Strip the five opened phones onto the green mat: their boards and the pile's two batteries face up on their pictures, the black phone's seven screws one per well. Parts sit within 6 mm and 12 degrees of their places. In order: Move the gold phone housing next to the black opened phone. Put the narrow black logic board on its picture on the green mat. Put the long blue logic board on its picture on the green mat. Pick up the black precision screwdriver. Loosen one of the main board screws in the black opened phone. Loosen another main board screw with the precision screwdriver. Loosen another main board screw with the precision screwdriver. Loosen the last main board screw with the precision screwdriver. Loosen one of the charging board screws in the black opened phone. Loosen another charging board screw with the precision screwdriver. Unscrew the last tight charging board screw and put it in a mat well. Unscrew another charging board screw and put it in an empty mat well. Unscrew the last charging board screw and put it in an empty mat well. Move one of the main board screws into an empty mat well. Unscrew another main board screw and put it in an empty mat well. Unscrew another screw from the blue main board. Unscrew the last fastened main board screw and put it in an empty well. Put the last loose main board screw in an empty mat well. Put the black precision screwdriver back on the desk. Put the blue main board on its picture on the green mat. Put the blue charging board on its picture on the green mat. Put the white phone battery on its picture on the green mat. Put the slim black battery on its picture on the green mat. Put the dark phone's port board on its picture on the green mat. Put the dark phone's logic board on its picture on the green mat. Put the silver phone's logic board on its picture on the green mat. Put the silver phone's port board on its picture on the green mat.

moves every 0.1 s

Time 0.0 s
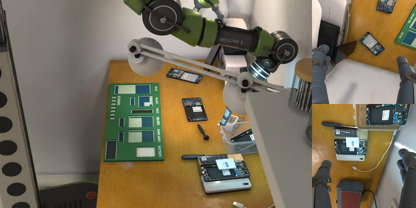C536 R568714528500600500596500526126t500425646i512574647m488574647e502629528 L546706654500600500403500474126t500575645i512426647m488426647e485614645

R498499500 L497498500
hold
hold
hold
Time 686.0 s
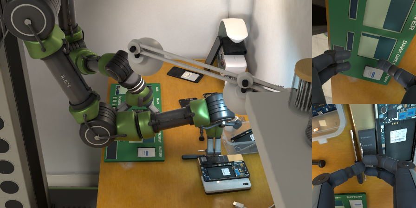C536 R544754534500600500504500400000t500494628i512506630m488506630e459710514 L483749563487599497598513514041t500530630i512471631m488472630e423716628

R503498494500503499500 L512500495500472499500t500496498i500503499m500503499
R504498492501504499500 L515500493501465498500t500495500i500505500m500505500
R504498491501504499500t500502499 L517500492501461498500t500495500i500505500m500505500
R504498490501504499500m500498500 L518500491500460498500t500496501i500505500m500504501
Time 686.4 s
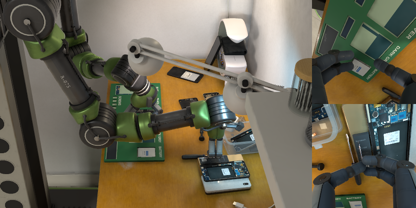C536 R546753532501600501500501400000t500495629i512506630m488505630e460710513 L489750561491599493585512552033t500525629i512475631m488476630e427717622

R503498490501504499500i500498500 L518500492497460495500t500498500i500502500
R503498491501504499500 L519500492494462492500t500498499i500502499m500502499
R503498491501504498500t500502499 L519500492490463489500t500497500i500503500m500503500
R503498491501504498500t500501499 L519500491486464487500t500498500i500501500m500501500
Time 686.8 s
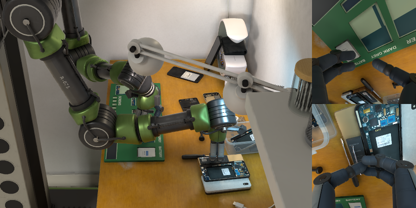C536 R547753528503600503495503400000t500495629i512505630m488505630e460710512 L496750557505599484555511583027t500522629i512478630m488478630e431716617

R504498491500504498500 L519500491483465488500t500496498i500503499m500503499
R504498491500504499500 L518500492481465490500t500499500i500501500m500501500
R504498491500504499500 L518500493480465493500t500500501
R503498490501504499500 L517501494479465496500
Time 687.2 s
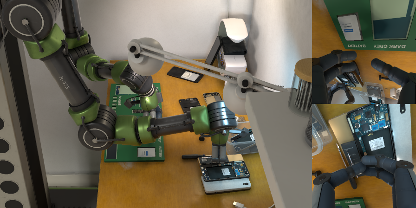C536 R549752525504600503491503400000t500495629i512505630m488505630e460710511 L503750554526592469519527595025t500521629i512479630m488479630e431716618

R503497490501504499500 L515501494479465499500
R503497491501504499500 L514501494479466502500
R504497491501504498500 L513500494479466504500
R504498491501504498500 L513500494479465505500
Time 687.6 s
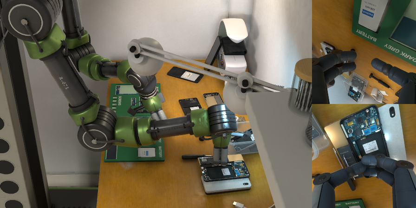C536 R550752522506600504486505401000t500495629i512505630m488505630e460710510 L508750552538583460481549585025t500521630i512479630m488479630e431716618

R504498491501504498500 L512500494480465507500
R503498491500504499500 L512500495481465510500
R503498491500504499500 L512499495482465512500
R504498491500504499500 L512499495483465513500
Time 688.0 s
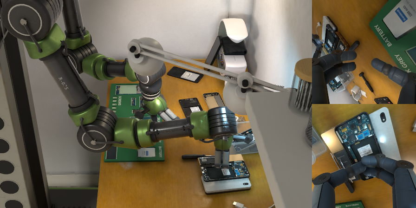C536 R552751519507600504481506402000t500495629i512505630m488505630e460710509 L513750549546579460444561557025t500521630i512479630m488479630e433716617

R504498491501504498500 L512499494485465514500
R504497491501504498500 L512499494486466516500
R503497491501504498500 L512499494488466518500
R503497491500504499500 L512499494489466519500
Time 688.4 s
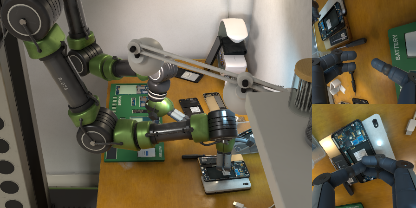C536 R553751515509599505477507403000t500495629i512505630m488505630e459710508 L517750547546582466418553519025t500521630i512479630m488479630e438715614

R504498491500504499500 L514499494492466520500
R504498491500504499500 L515499494493466522500
R504498491501504498500 L516499493496467524500
R503498491501504498500 L516499492499468525500
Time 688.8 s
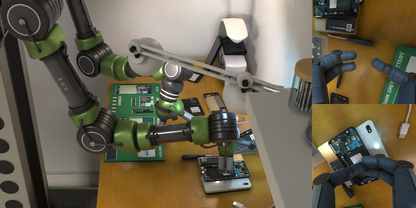C536 R555750512511599505472508404000t500495629i512505630m488505630e460710507 L522750545534591476407530480025t500521630i512479630m488479630e447713609

R503498491501504498500 L518499491503469526500
R503498490500504499500 L520499491506470526500
R504497491500504499500 L522498490508471526500
R504497491500504499500 L523498490509471525500
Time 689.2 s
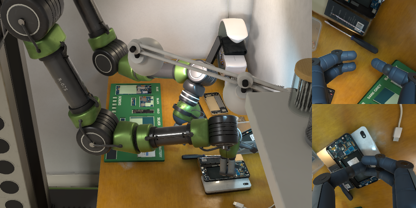C536 R557750509513599505468509406000t500495629i512505630m488505630e460710506 L529751542510599491414505449025t500521630i512479630m488479630e462706601

R504498491500504498500 L522499490507468519500
R503498491500504498500 L520499491503464512500
R503498491500504498500 L518499492500461506500
R502497492501504498500 L517499493499460502500
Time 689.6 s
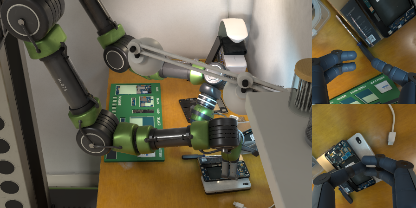C536 R558749505515599505464510407000t500495629i512505630m488505630e460710505 L536751538497600497443496418025t500521630i512479630m488479630e472700597

R503497492501504498500 L517499493498459500500
R503497492500504499500 L517500493498459500500
R504498491500504499500 L518500492498459499500
R504498491500504499500 L517500493498461500500
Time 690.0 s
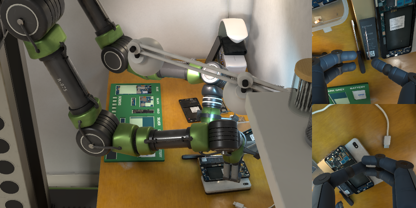C536 R560749502516599505460511409000t500495629i512505630m488505630e460710505 L542751536499600495487495401025t500521630i512479630m488479630e470702599

R503498492500504499500 L514499494498467499500
R502498495500503499500 L510499496498475499500
L505499498499485499500
L502499499
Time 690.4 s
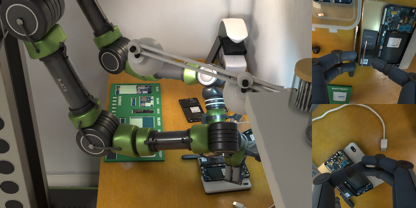C536 R561748500518598505457512411000t500495629i512505630m488505630e460710504 L546751534501600493515493401025t500521630i512479630m488479630e468703599

L500499500
hold
hold
hold
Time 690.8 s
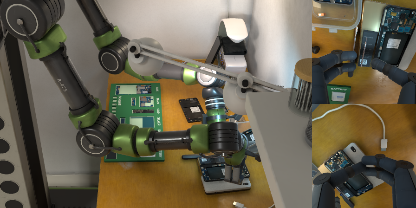C536 R561749500518598505457512411000t500495629i512505630m488505630e460710504 L546751534501600493516493402025t500521630i512479630m488479630e468703599

hold
hold
hold
hold
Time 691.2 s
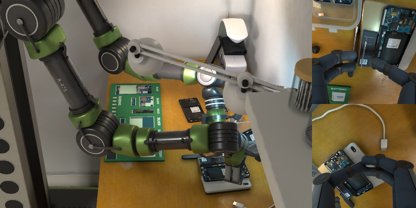C536 R561749500518598505457512411000t500495629i512505630m488505630e460710504 L546751534501600493516493402025t500521630i512479630m488479630e468703599

L499506499500503500500
L498513497500507500500
L498518496500509500500
R499499500 L497519496500510500500
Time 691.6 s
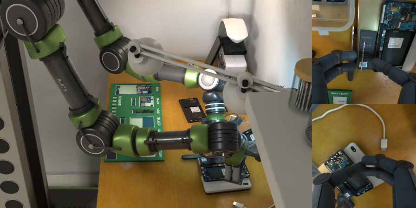C536 R561749500518598505457512411000t500495629i512505630m488505630e460710504 L545755533500600493509493401025t500521630i512479630m488479630e469703598

L498516497
L499512498499504500500
L499508500
L499506501500501499500
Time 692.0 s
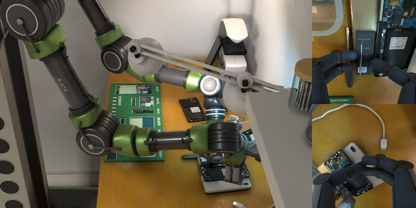C536 R560748500518598505457512411000t500495629i512505630m488505630e460710504 L545759532500600492504492400025t500521629i512479630m488479630e470702598

Lt500501500
hold
hold
L499502501500500501500t500502501
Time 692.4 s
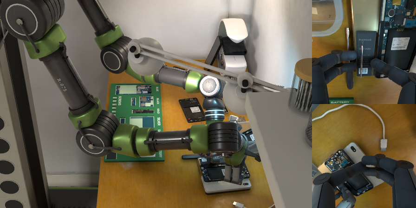C536 R560748500518598505457512411000t500495629i512505630m488505630e460710504 L545760532501600493503493400024t500520628i512479630m488479630e470702598

hold
Lt500503502
L498501501
hold
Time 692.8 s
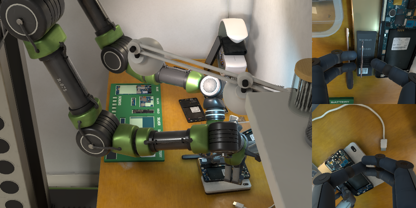C536 R560748500518598505457512411000t500495629i512505630m488505630e460710504 L545760532500600492503492400025t500521629i512479630m488479630e470702598

Lt500500502i500502500m500502500
Lt500496501i500505500m500505500
hold
Lt500499500i500502500m500502500
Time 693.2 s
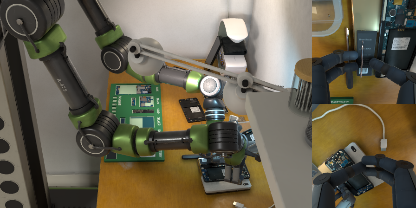C536 R560748500518598505457512411000t500495629i512505630m488505630e460710504 L545760532500600492503492400019t500518629i512482631m488483631e470702598

Lt500499499i500501499
Lt500498498i500502498m500501498
Lm500501499
Lt500497499i500503499m500502499
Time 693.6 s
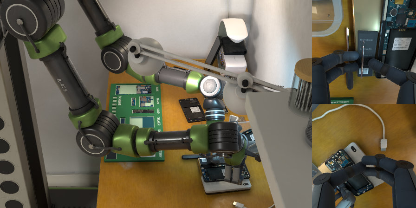C536 R561749500518598505457512411000t500495629i512505630m488505630e460710504 L545760532500600493503493400016t500516627i512483630m488483629e470702598

Lt500498500
hold
Li500502500
Lt500499501i500502500m500502500
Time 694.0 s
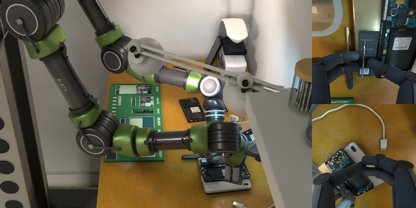C536 R560748500518598505457512411000t500495629i512505630m488505630e460710504 L545760532500600493503493400013t500514627i512484630m488485629e470702598

hold
Lt500499500i500502499
Lt500499500i500503499m500502500
L499499501t500499500
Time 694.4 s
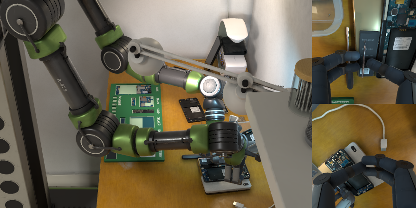C536 R560748500518598505457512411000t500495629i512505630m488505630e460710504 L545760532500600493503493400011t500513627i512485630m488486630e470702598

L499496500t500499500
L499494500t500499500m500502499
L500491500m500501500
L500488501t500503502i500499501m500498501
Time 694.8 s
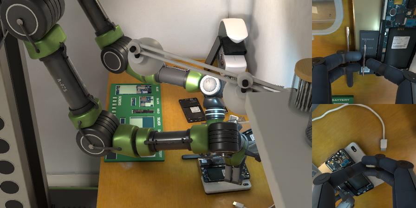C536 R561748500518598505457512411000t500495629i512505630m488505630e460710504 L545758532500600493503493400008t500512627i512487629m488487629e470702598

L499483501
L499486501t500503502
L499491501i500499501
hold
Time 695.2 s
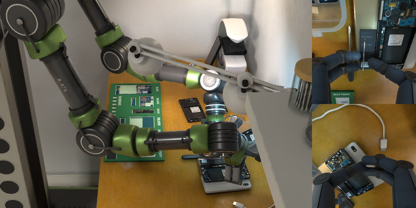C536 R560748500518598505457512411000t500495629i512505630m488505630e460710504 L545755532500600493503493400013t500515629i512486630m488485630e470702598

hold
hold
hold
hold
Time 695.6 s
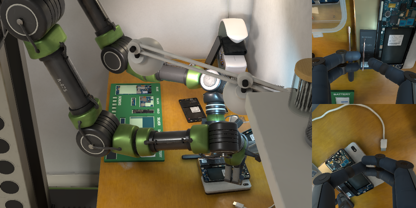C536 R561749500518598505457512411000t500495629i512505630m488505630e460710504 L545754532500600493503493400013t500515629i512486631m488485630e470702598

Lt500506500i500494500m500494500
hold
hold
hold
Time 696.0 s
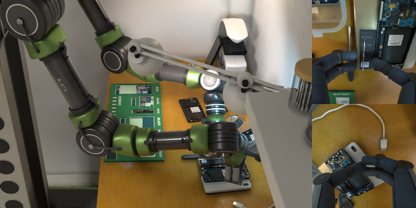C536 R561748500518598505457512411000t500495629i512505630m488505630e460710504 L545754532500600493503493400024t500521629i512480631m488480630e470702598

L499498501
L499496501
L499493501
L499489501
